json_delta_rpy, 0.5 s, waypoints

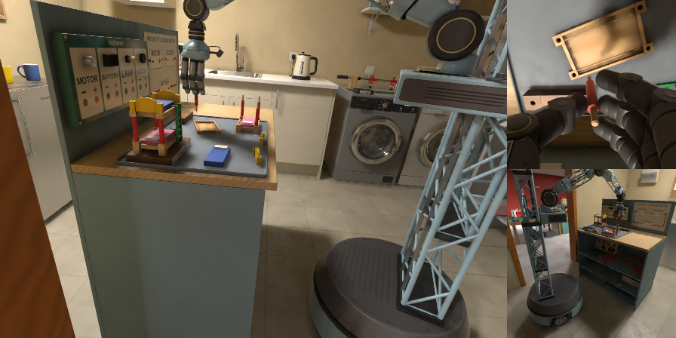R 885 166 980, 1 1 -100, -34 94 0, 9, tips 0 -16 175, 30 13 177, 0 17 178, -30 13 177. Base. Camera 184 1088 1139, 38 -83 -40, -89 -44 8

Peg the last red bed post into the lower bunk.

{"arm": {"position": {"x": -148.0, "y": -27.2, "z": -3.1}, "rotation": {"roll": 1.7, "pitch": 1.1, "yaw": 0.0}, "grip": 0.00, "thumb": {"thumb_x": 0.0, "thumb_y": 2.8, "thumb_z": -0.9}, "index": {"index_x": 0.0, "index_y": 0.6, "index_z": 0.2}, "middle": {"middle_x": 0.0, "middle_y": -4.8, "middle_z": -1.8}, "ring": {"ring_x": 0.0, "ring_y": 0.6, "ring_z": 0.2}}}
